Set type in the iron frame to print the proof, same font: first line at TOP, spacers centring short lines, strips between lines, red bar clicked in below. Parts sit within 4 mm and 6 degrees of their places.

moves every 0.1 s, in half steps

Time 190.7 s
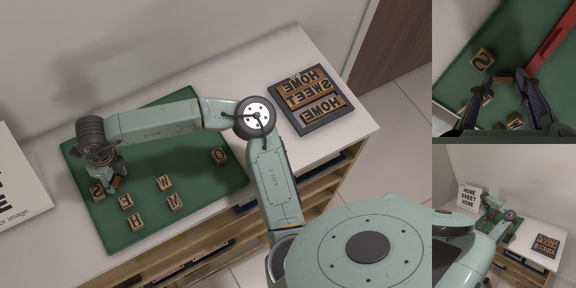C563 R431797376500600500526500596046e520740388

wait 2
R500500500
hold
R500500500500500500460
R500500500500500500460
R500500500500500500460
R500500500500500500460
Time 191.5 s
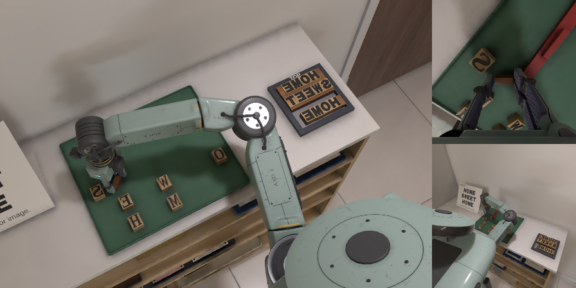C563 R431797376500600500526500596036e520740388

R500500500500500500464
hold
hold
hold
R500498500
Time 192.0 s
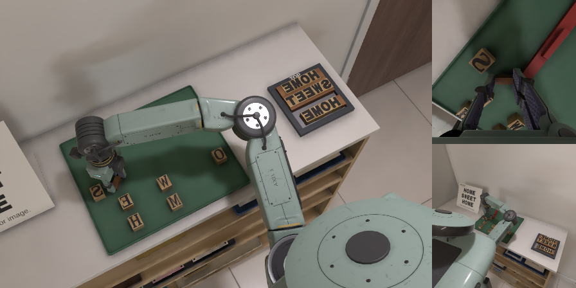C563 R431797376500600500526500596035e520740388

R500490500
R500480500
R500470500
R502464502
R509470504e508496500
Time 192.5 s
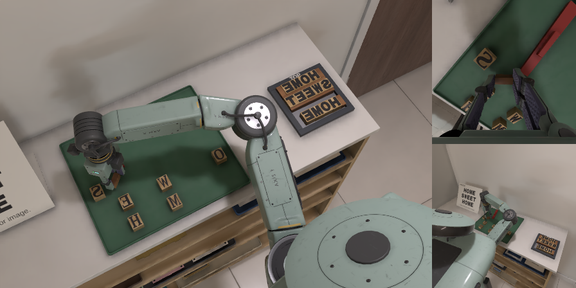C563 R431791376500600500526500596035e520737387

R523478509500496500500e521512510
R553486519500490500500e549520520
R583488533500486500500e582516521
R605488541500482500500
R618490544500480498500
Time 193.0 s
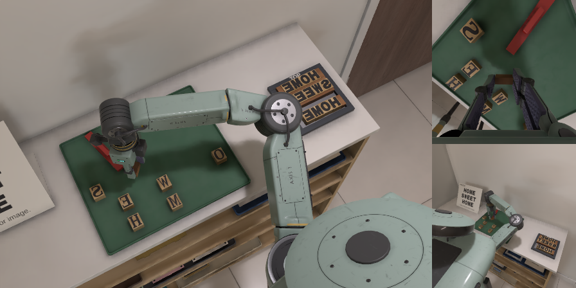C563 R448787383499600501516499599035e538740391

R620492544500480498500e620506498
R620494546498480498500e618504489
R623496547498478498500
R621498547500478498500
R620502546500480498500
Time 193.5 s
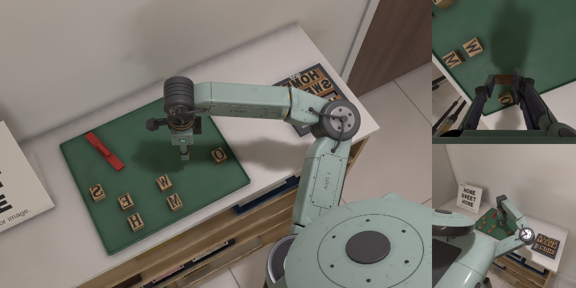C563 R482785395499600500496500600035e570744388

R620502546500480498500e602512460
R623504547500478498500e602490443
R618504544500480498500e592492441
R622506545500480498500e585500439
R623506547500478498500e576498436
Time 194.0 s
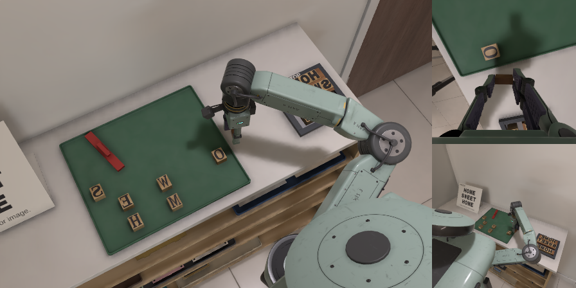C563 R515786407499600500477500597035e596746373

R621506547502478498500e567506440
R621506547502480500500e559502440
R616506544500480500500e547496445
R611504541500480498500e538506457
R594506535502484498500e528514469
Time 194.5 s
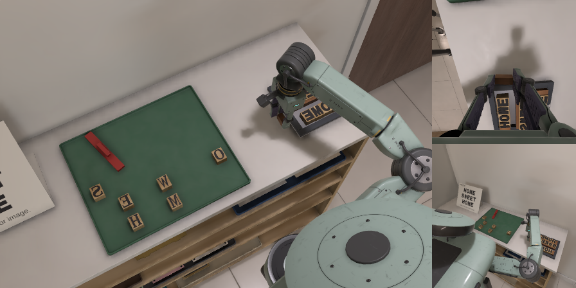C563 R547788419499600499459500591035e611747358

R569506528502488500500e517496474
R543504517e508482480
R520502508500496498500e501480487
R505502503
hold
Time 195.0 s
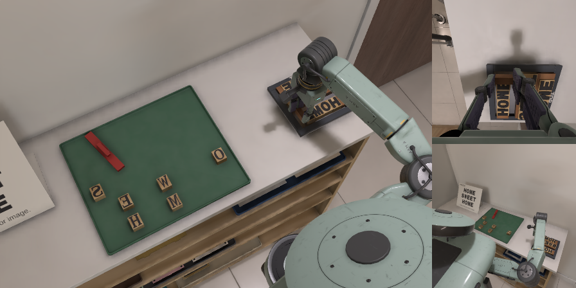C563 R558789423500600500453500588035e614745354

R500500500
hold
R500502500
R500510500
R500520498
R502520500
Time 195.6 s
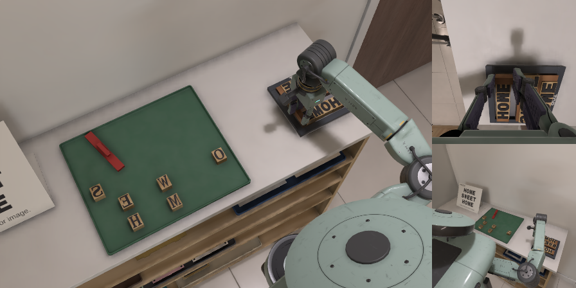C563 R558792423500600499453501588035e614746354

R505514503
R505508503
R502506502
R502508500
R500512500
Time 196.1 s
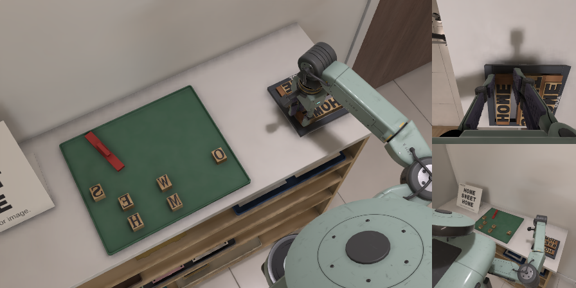C563 R559794423500600500453500588035e615747354

R500514500
R500514500
R500510500
R500506500
hold
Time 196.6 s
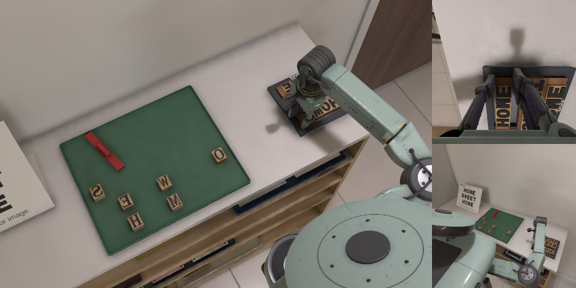C563 R559797423500600500453500588035e615749354

hold
hold
R500500500500500500510
R500500500500500500506
hold
hold
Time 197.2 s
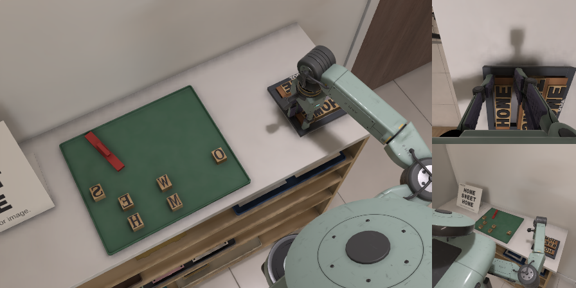C563 R559797423500600500453500588041e615749354

R500492500
R500476500
R494470499
R485478497
R460484494500498500500
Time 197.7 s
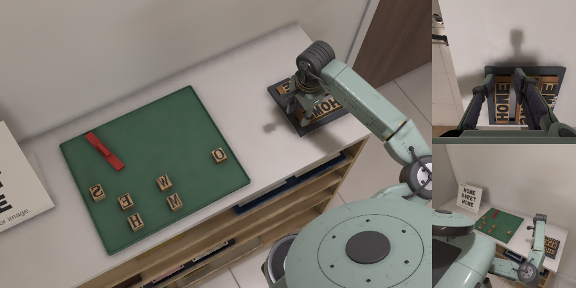C563 R557792423500600500453500588041e614746354

R426484489500496500500
R394486484500494500500
R377488480500492500500
R371490479500492500500
R373494479500492502500
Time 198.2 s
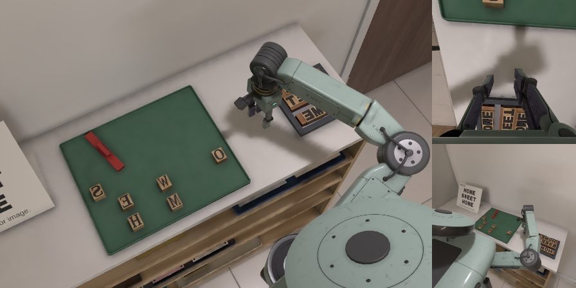C563 R526788418500600500447500585041e602741366

R369496479500492502500
R373496480500492500500
R371498479500492502500
R373500479500494502500
R371502479500492502500e398486540
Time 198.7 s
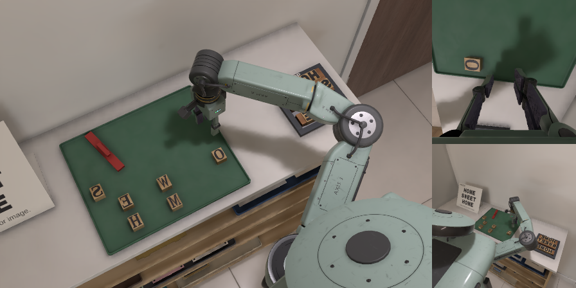C563 R494788413500600500442500581041e578737382

R371504481500492502500e394504541
R371504481500492502500e388526543
R375506480500492502500e386522533
R373506480500494502500e383510519
R369506479502494502500e377506508
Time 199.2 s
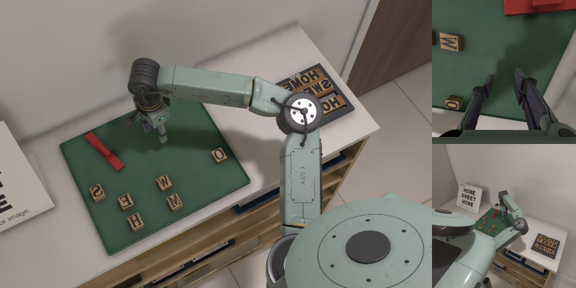C563 R455789408500600499436501577041e547740391

R371506479502492502500
R375506482500492502500
R388506483500494502500
R409506487502494502500
R439504493502496502500
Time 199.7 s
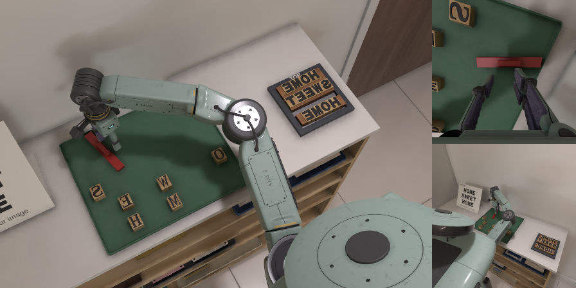C563 R426790403500600500431501572041e515743388

R467504497
R488504501
hold
R500500502
hold
hold
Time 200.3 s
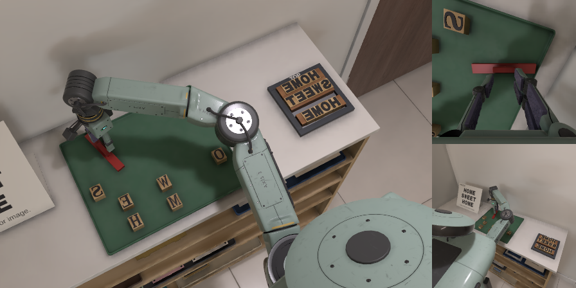C563 R423791403500600500431500572041e511744387

R500502500500498500519
R500506500
R500508500
R500510500
R500514500
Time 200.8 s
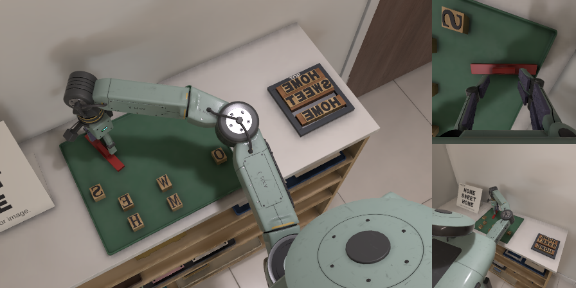C563 R423792403500600500430500572060e511744387

R500516500
R500514500
R500512500
R500512500
R502510500
